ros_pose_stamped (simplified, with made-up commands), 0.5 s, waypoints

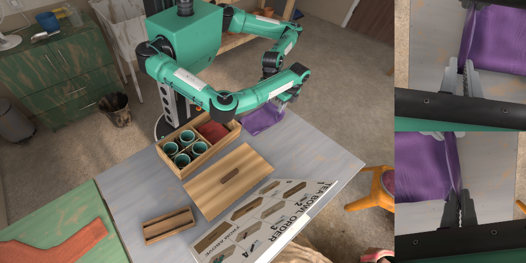R 586 109 56, -1 -7 -100, 19 98 -7, 4. L 501 129 56, 24 -9 -97, -22 -97 3, 10. Base. Camera 773 -667 800, -43 42 -80, 73 69 -3
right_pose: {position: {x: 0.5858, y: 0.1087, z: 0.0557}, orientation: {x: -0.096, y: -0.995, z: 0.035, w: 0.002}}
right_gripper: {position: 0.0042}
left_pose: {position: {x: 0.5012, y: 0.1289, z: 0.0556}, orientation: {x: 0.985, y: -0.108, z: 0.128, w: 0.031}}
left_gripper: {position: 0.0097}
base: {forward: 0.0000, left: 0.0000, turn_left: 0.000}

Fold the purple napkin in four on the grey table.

right_pose: {position: {x: 0.5674, y: 0.0150, z: 0.0562}, orientation: {x: -0.096, y: -0.995, z: 0.037, w: 0.004}}
right_gripper: {position: 0.0000}
left_pose: {position: {x: 0.4813, y: 0.0351, z: 0.0563}, orientation: {x: 0.986, y: -0.108, z: 0.127, w: 0.031}}
left_gripper: {position: 0.0052}
base: {forward: -0.0001, left: 0.0002, turn_left: 0.000}
